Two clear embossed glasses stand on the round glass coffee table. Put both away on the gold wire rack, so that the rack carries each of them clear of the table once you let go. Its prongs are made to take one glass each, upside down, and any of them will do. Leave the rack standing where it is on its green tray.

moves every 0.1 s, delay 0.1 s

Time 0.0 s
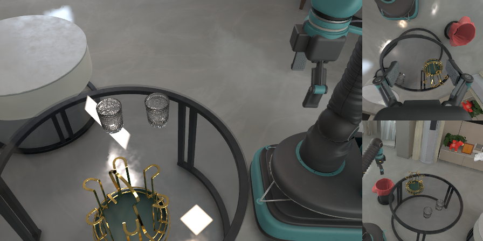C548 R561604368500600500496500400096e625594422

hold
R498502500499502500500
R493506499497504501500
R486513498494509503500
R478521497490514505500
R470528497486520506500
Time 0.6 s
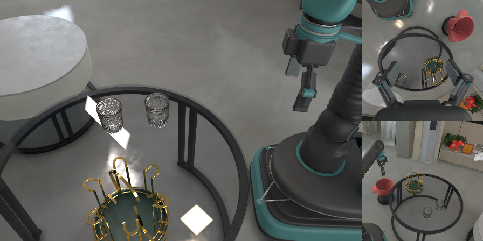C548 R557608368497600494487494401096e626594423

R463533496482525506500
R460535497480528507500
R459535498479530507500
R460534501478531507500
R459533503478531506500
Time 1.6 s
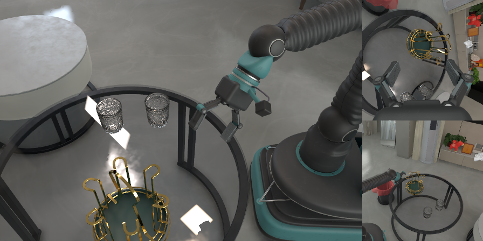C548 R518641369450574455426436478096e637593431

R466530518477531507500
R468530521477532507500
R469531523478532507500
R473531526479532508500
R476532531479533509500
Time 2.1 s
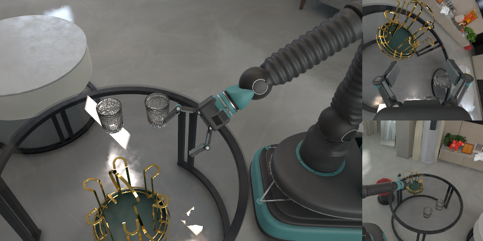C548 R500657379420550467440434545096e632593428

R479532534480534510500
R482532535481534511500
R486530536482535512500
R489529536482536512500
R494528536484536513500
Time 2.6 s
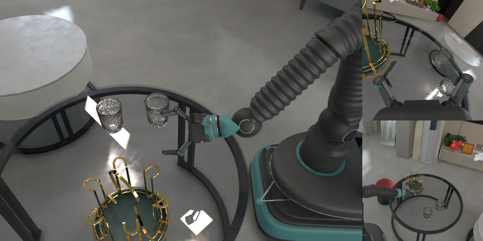C548 R489674398404527513500456590096e614595421

R497528537486536515500
R502527537488536516500
R507527537490536517500
R511524535494533518500
R513520532497528516500
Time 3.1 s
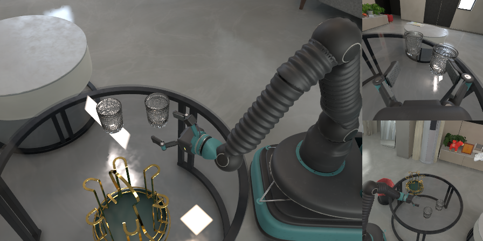C548 R490688418425511565563486576096e590605408

R511513526499521513500
R507506519500514509500
R503502511501507505500
R501501505
hold
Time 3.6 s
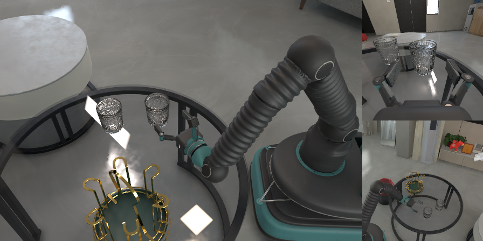C548 R494693428444500583583500556096e577613403

hold
R500500500
R498502503
R495504508
R490508516
R486511523
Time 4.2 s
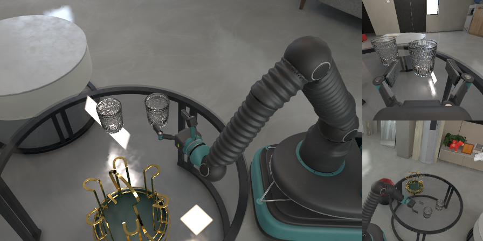C548 R493694431444500583583500556096e576614404

R483510526
R482506527
R484504525
R487502520
R491500513
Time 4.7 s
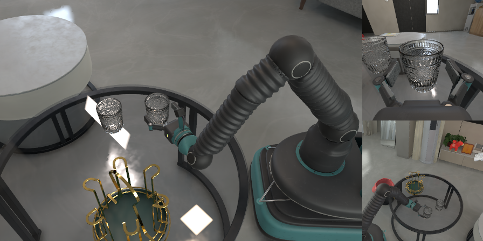C548 R484698444444500583583500556096e568618410

R494500508
hold
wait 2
R500500500500500500465
hold
hold
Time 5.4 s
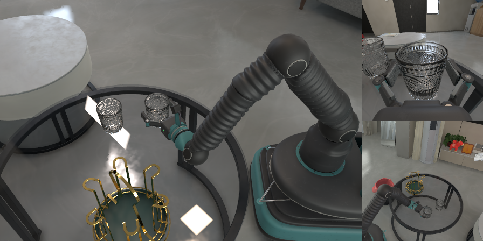C548 R482698447444500583583500556096e567618412

hold
hold
hold
hold
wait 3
R500493500
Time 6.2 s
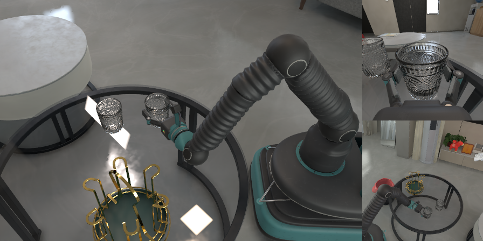C548 R482698447444500583583499556078e567618412

R501485498501500499500
R501472493504498494500
R501464486509497488500
R503461477514495481500
R503464469519493476500
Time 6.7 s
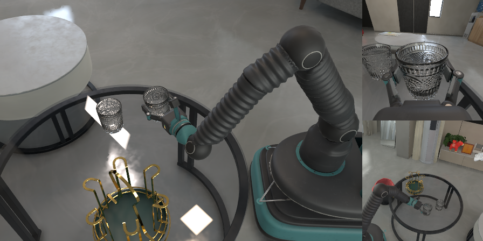C548 R482688444442500582581488557078e574613413

R504468466523491473500
R504472465525491472500
R504475464527491473500
R504477464528491474500
R504478464529491474500
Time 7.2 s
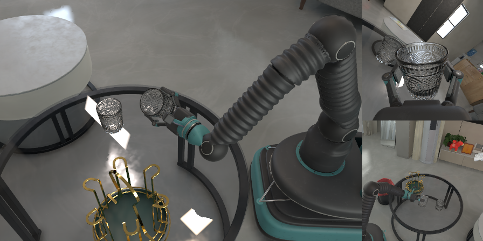C548 R484671424429498570549427547078e588605410

R504477464529491475500
R504478463530491476500
R504479463532491477500
R503480462533491478500
R503482460533491479500
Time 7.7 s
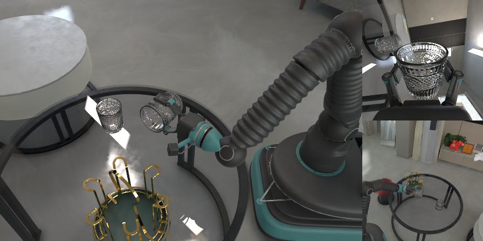C548 R487660404418497557504400501078e599601409

R503483458533491481500
R503484457533492482500
R502486455534492483500
R501488453535492484500
R501492451535493485500
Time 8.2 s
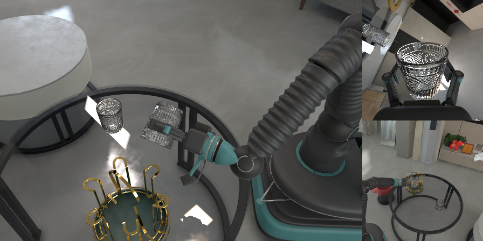C548 R488651381409496541477422442078e604600407

R501495449534493486500
R501499448534494486500
R500502448534494487500
R500508452531495489500
R500512460525496491500
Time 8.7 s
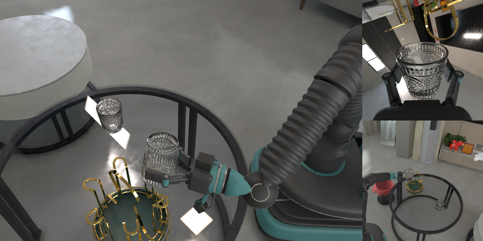C548 R488651354404498529472478407078e603603398

R500514474516497494500
R500512488508498497500
R500507496503499499500
hold
hold
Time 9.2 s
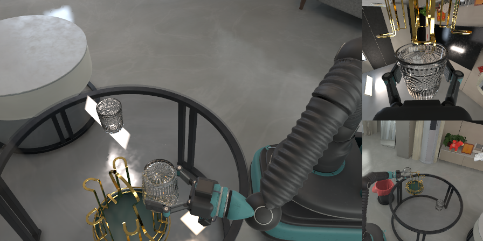C548 R488656344403500525475500403078e599606391

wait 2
R500506500
R500514500
R500526500
R500536500
R500540500
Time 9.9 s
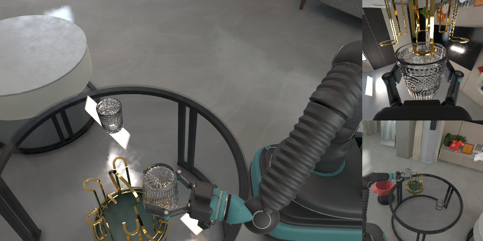C548 R488662344403500525475500403078e598608389

R500538500
R500532501
R500525501
R500516500
R500510500
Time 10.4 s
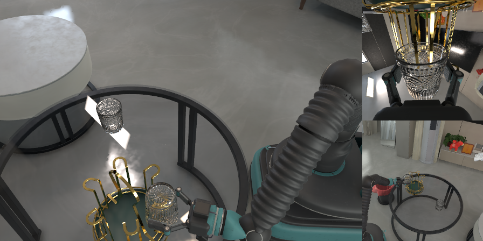C548 R488681344403500525475500403078e591614382

hold
hold
R500500500
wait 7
R500500500500500500518
hold
hold
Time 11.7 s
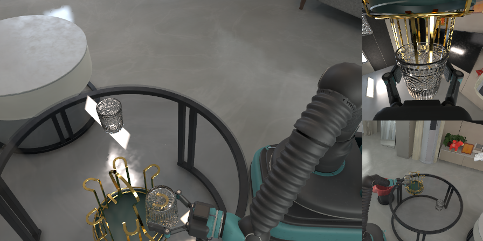C548 R488683344403500526474500403078e590615381

hold
hold
hold
hold
hold
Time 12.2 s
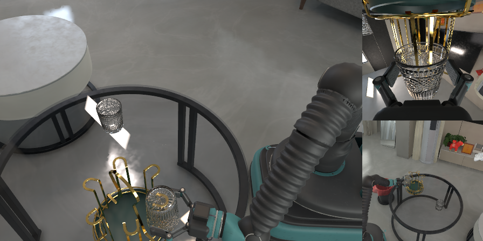C548 R488683344403500525475500403096e590615381

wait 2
R506500499
R514501498498500500500
R525500498491500502500
R533498500484500504500
R535496506475501505500
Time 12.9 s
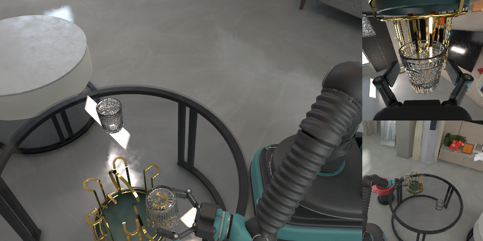C548 R494683343403500525475494403096e593614381

R531494512467502507500
R523494518462503509500
R516494523461503509500
R508494529461504510500
R502494534462505511500
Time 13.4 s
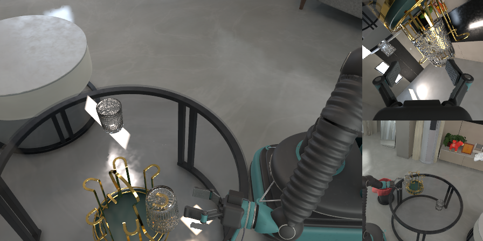C548 R508681349404502527476444420096e602607387

R495496538462506511500
R489496541463507512500
R484497543464507513500
R480499544464508514500
R476500544465508516500
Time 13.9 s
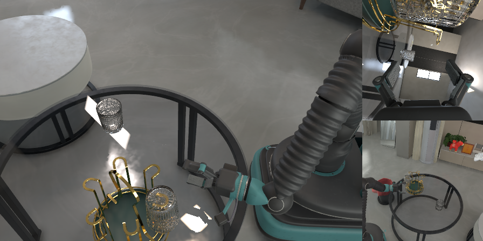C548 R505678371406504535490402484096e603603396

R474503542466509517500
R472505540466509517500
R470506539467508518500
R468508538468508519500
R467510536468509520500
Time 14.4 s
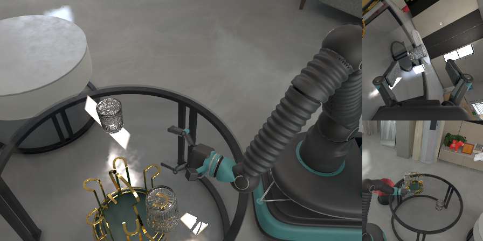C548 R491680393412502547522413544096e593605401

R466511535469509521500
R465512535469509522500
R464513535470509522500
R464514534472509522500
R467516531477508519500
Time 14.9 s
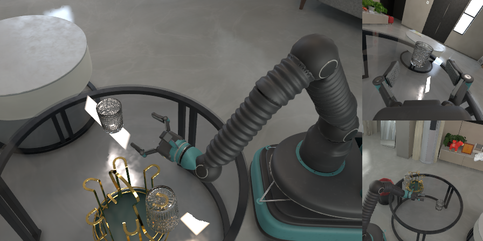C548 R474685410420500560554458573096e577613403

R471516526483506515500
R479513518490503509500
R488509511495501504500
R495504504
hold
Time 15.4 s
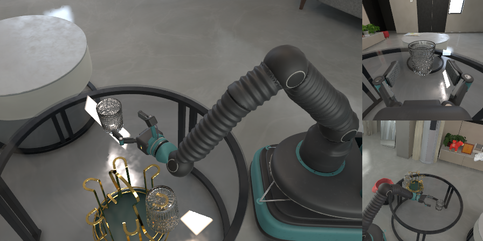C548 R459693424427500568568500573096e565622406

hold
R500500500
hold
R497502503
R493504507
R486508513
R481510517500500501500
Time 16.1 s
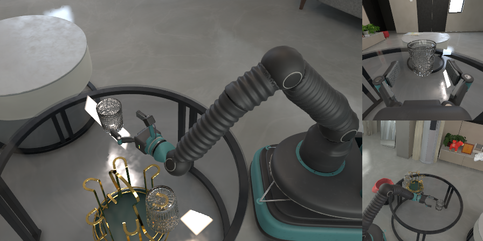C548 R458694426427501568568500573096e563623407

R477510521
R476507523
R478504520
R483502516
R488500511
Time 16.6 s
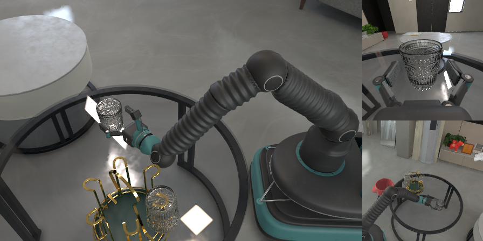C548 R446698436427500568568500573096e555630412

R493499506
R497499503
hold
hold
R500500500500500500465
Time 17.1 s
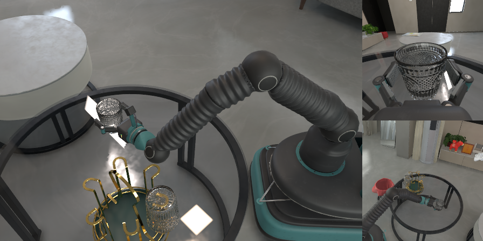C548 R442698440427500568568500573096e554631414

hold
hold
hold
hold
hold
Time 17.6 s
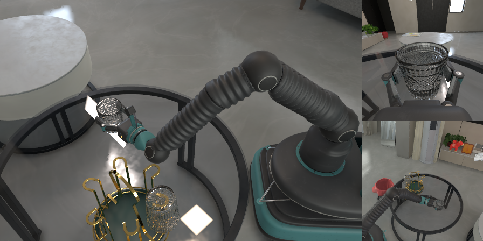C548 R442698440427500568568500573079e554631414

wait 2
R500493500
R501485498502498499500
R502472493507494496500
R503465488513489492500
R504463482521483490500
R505468478528479488500
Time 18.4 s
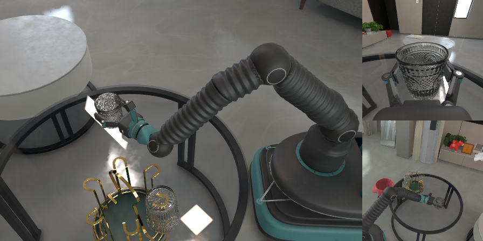C548 R443690438423498564563492577079e559625415

R506475475532477489500
R506479473534477492500
R506483473535477494500
R506484473535477497500
R506484474536477500500
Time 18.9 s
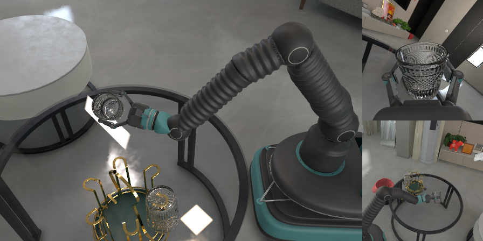C548 R446675424403489522524435572079e571614420

R507485474536477503500
R507485474535477506500
R507486474535477508500
R507487474534477511500
R508487474533477514500
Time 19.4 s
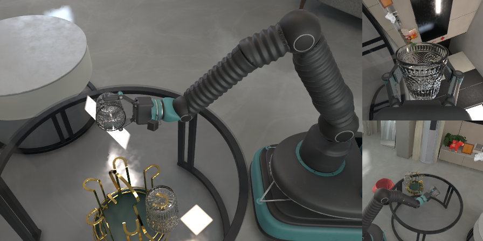C548 R450667410405484473509403524079e575610427

R508487474532477517500
R508488475530477520500
R509489475527476522500
R510488473525476524500
R510489473523476527500
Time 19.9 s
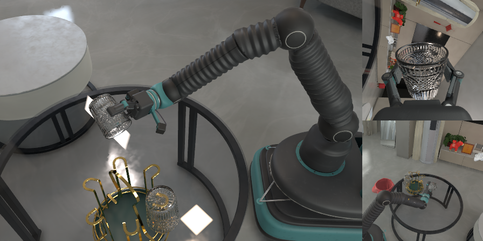C548 R454661396431485429540411479079e572613433

R510489472521476529500
R511490471518475529500
R512489469515475530500
R512491468512475531500
R511493468509475531500
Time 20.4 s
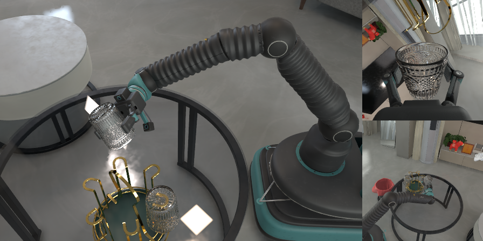C548 R460655381475492404587454481079e563620433

R510497471506478528500
R509501477503482522500
R506506485501488514500
R503509492500493508500
R501506497
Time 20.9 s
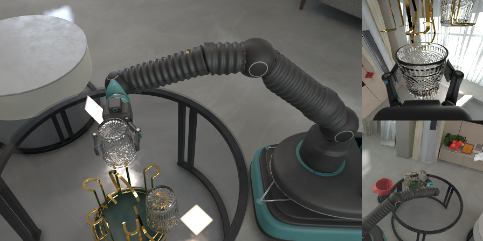C548 R465654368511500401599495511079e552632427

hold
hold
R500505500
R500514499
R500527499
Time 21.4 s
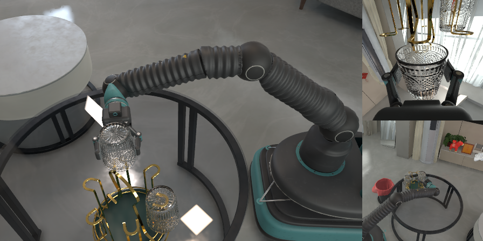C548 R465657367514500401599500514079e550634427

R501536500
R500540500
R500538500
R500532500
R500524500
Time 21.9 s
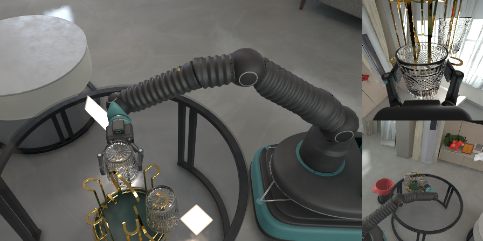C548 R465675367514500401599500514079e546639427

R500516500
R500510500
hold
hold
R500501500500500500517
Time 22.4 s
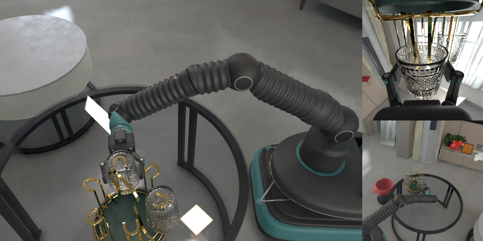C548 R465683367515500401599500515079e544643427

hold
hold
hold
hold
hold
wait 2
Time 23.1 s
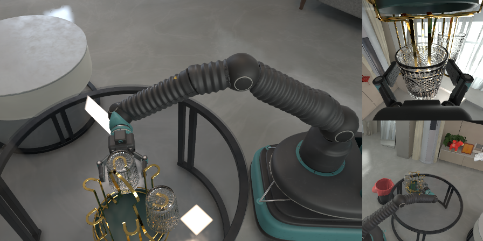C548 R465683367515500401599500515096e544643427

R500500501
R500500505
R499500510
R497499518
R496497527
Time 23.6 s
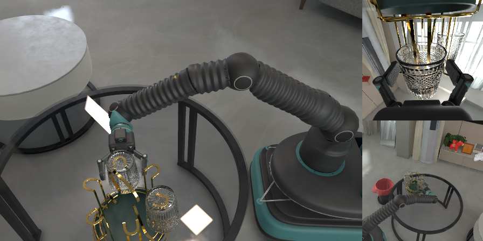C548 R465683369514500401599500514096e544643428

R495492536
R495488539
R495484535
R496483527
R497486518
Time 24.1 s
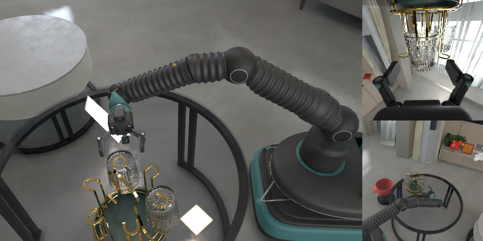C548 R462679386514500401599500514096e544644436

R498492511
R500496504
hold
hold
hold
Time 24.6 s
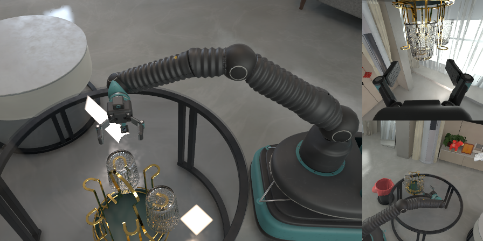C548 R462675392515500401599500515096e544644439

hold
hold
hold
hold
hold
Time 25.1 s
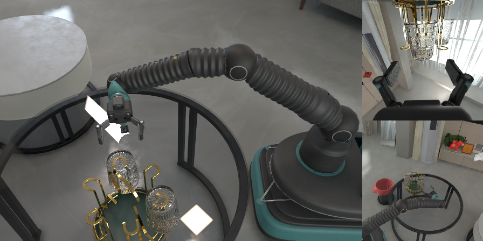C548 R462675391515500401599500515096e544644439

hold
hold
hold
hold
hold
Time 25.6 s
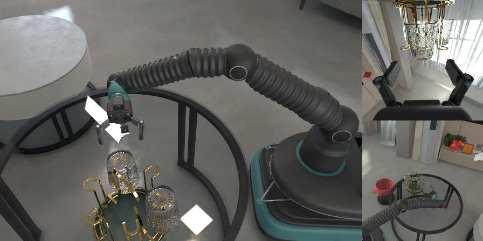C548 R462675391515500401599500515096e544644439

done
